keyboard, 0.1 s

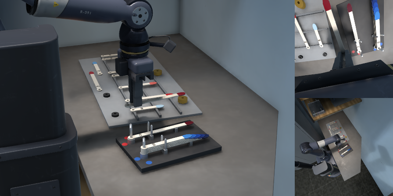R -34 526 1083, 0 100 1, 42 1 -91, 11. Base. Camera 1402, 0 43 90, 100 1 0

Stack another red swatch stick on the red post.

> d2 f1 s15 x11
